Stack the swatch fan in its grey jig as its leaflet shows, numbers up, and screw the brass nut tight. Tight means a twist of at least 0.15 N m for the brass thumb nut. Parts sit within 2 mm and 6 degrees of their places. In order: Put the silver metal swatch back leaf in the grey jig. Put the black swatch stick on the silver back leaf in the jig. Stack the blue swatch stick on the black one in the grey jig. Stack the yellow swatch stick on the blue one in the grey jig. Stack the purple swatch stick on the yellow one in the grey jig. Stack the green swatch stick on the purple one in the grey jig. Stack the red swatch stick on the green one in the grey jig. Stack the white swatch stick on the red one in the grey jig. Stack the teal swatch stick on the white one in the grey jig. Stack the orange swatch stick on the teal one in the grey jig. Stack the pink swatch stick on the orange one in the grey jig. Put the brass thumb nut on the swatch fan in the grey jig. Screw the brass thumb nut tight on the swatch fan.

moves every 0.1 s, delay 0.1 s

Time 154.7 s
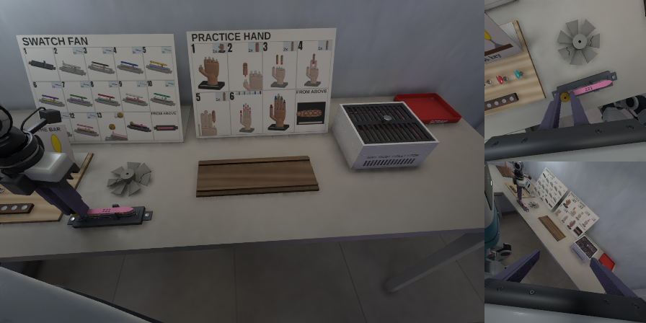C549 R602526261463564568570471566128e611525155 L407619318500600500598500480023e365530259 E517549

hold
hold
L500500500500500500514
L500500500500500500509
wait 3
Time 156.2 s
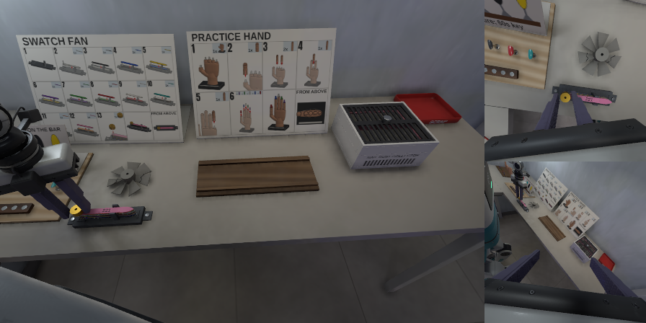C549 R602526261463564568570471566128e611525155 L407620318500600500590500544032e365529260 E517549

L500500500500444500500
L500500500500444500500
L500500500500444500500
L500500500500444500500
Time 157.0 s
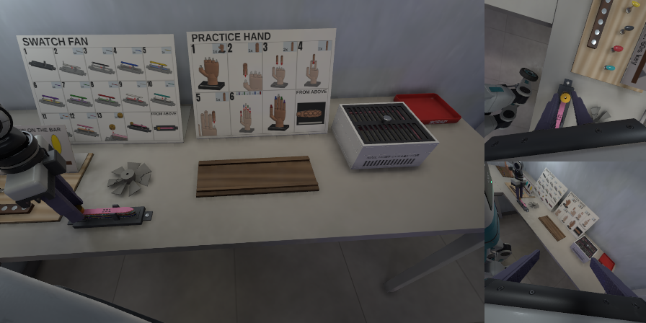C549 R602526261463564568570471566128e611525155 L407620318500600500445500584032e365530260 E517549

L500500500500444500500e499503499
L500500500500444499500
L500500500500444499500
L500500500499444500500
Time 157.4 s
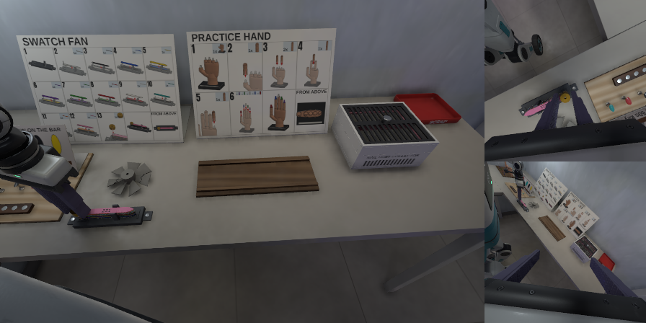C549 R602526261463564568570471566128e611525155 L407620318500600501401500514032e365531259 E517549

L500500500500444500500
L500500500500444500500
L500500500500444500500
L500500500500444500500
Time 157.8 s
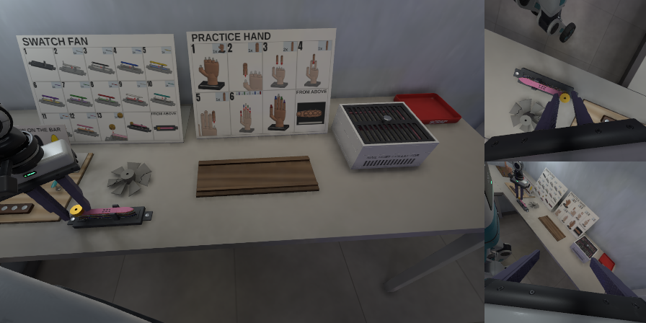C549 R602526261463564568570471566128e611525155 L407620318500600500424500435032e365530260 E517549

L500500500500444500500e498503497
L500500500500444500500
L501500501500444500500
L500500500500448500500
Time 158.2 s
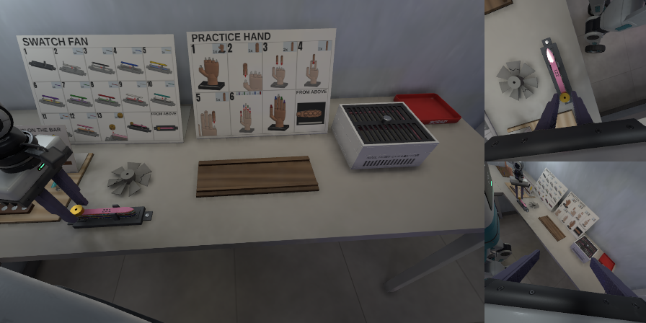C549 R602526261463564568570471566128e611525155 L407620318500600500498500400032e365531260 E517549

L500500500501468500500
L500500499501488500500
L500500500500498500500
hold
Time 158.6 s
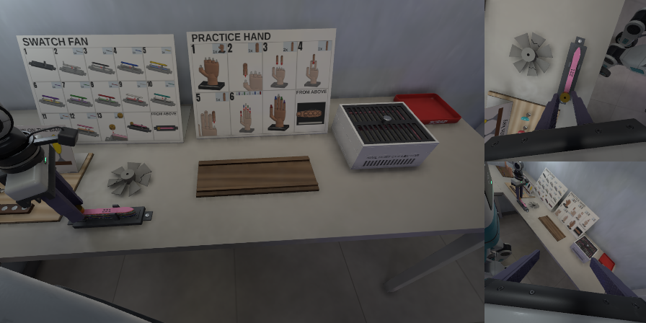C549 R602526261463564568570471566128e611525155 L407620318500600500547500412032e365531259 E517549

hold
L500500500500500500480
hold
hold
hold
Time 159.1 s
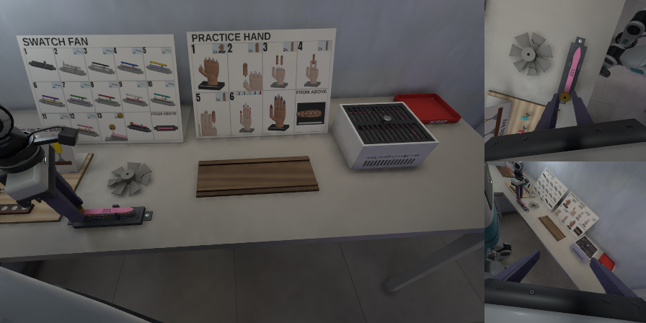C549 R602526261463564568570471566128e611525155 L407620318500600500547500412032e365531260 E517549

hold
hold
L500500500500504500500
L500500500500524500500
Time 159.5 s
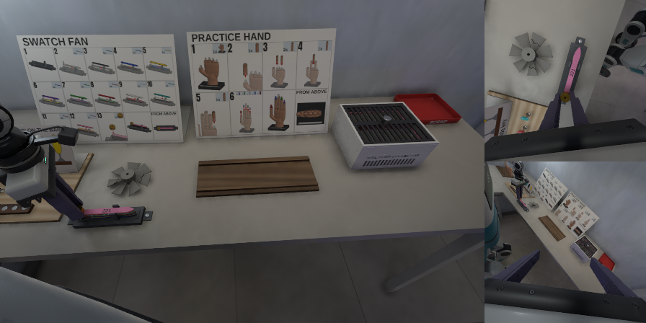C549 R602526261463564568570471566128e611525155 L407620318500600500546500411022e365531260 E517549

L500500500500545500500
L500500500500555500500
L500500500500557500500
L500500500500557500500
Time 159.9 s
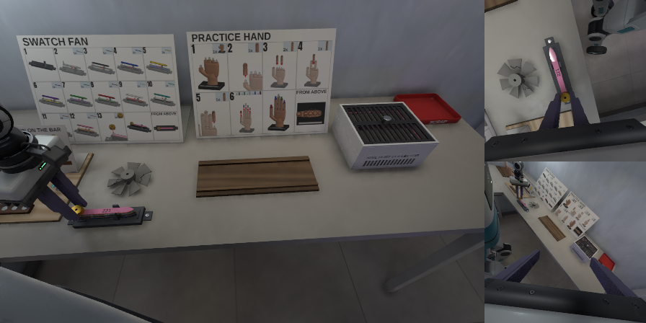C549 R602526261463564568570471566128e611525155 L407620318500600500481500402022e365531260 E517549

L500500499500557500500e499503498
L500500499499557500500
L500500500499557500500
L500500500500557500500
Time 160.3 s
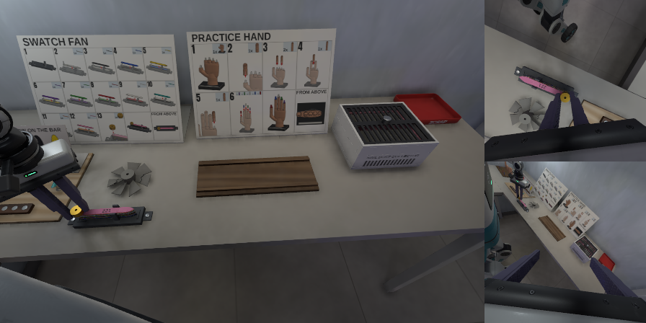C549 R602526261463564568570471566128e611525155 L407620318500600500413500450022e364531259 E517549

L500500500500557500500
L500500500500557500500
L500500500500557500500
L500500500500556500500
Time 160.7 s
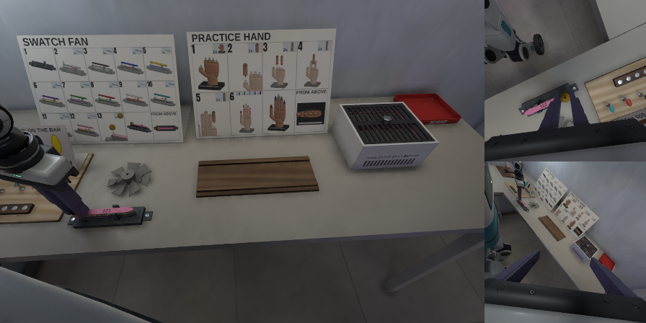C549 R602526261463564568570471566128e611525155 L407620318500600500406500533022e365531260 E517549

L500500500500556500500
L500500500501557500500
L500500500501557500500e500501499
L500500499500557501500
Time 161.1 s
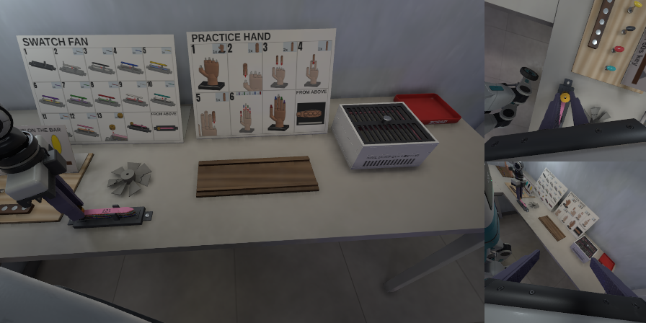C549 R602526261463564568570471566128e611525155 L407620318501600500463500593022e365530260 E517549

L499500500500557501500
L499500499500558500500
L499500499500558500500
L500500499500557500500e500503500
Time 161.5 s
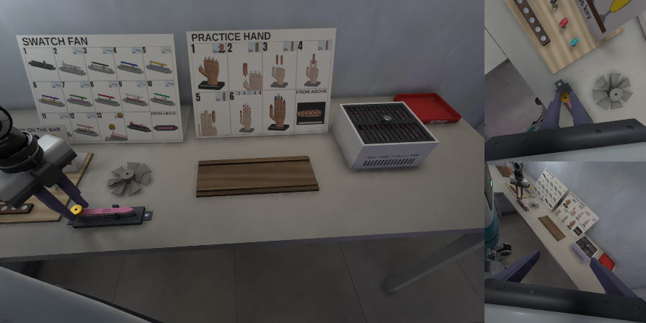C549 R602526261463564568570471566128e611525155 L407620318500600500546499589022e365530260 E517549

L500500500500553500500
L500500500500534500500
L500500500500513500500
hold
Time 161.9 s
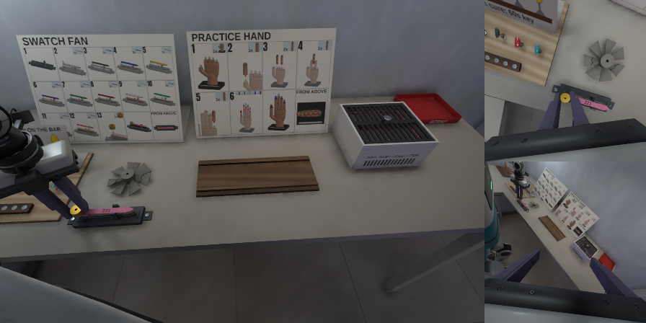C549 R602526261463564568570471566128e611525155 L407620318500600500588499547023e365530259 E517549

hold
L500500499500518501500
L500500499500532501500
L500500500500524500500
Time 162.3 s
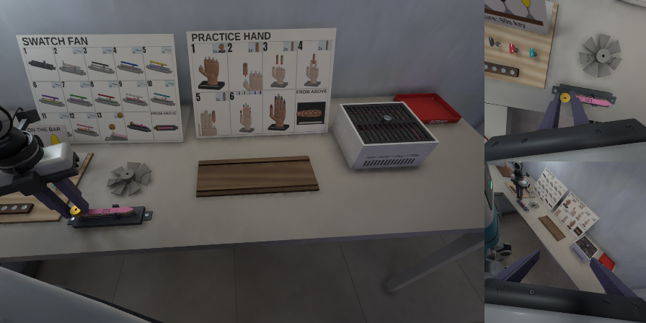C549 R602526261463564568570471566128e611525155 L407620318500600500595500532024e365530259 E517549

hold
L500500500500502500500
hold
L500500500500501500516
hold
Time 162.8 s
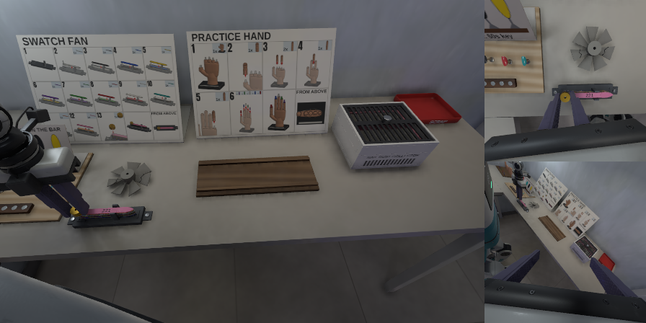C549 R602526261463564568570471566128e611525155 L407620318500600500598500518024e365530259 E517549

hold
hold
L500499500
L500493500
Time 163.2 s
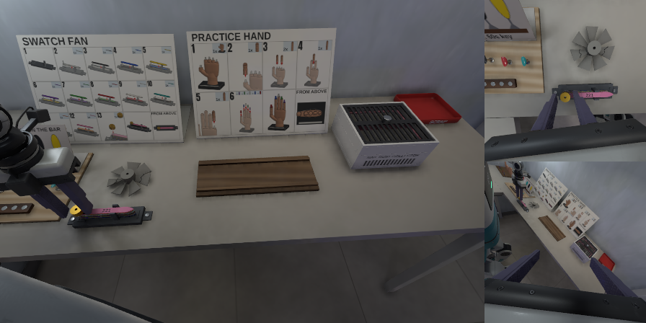C549 R602526261463564568570471566128e611525155 L407620318500600500598500517040e365530259 E517549

L500484500501500500520
L502474496504500502500
L504466491509500504500
L507464486514500507500e497488467
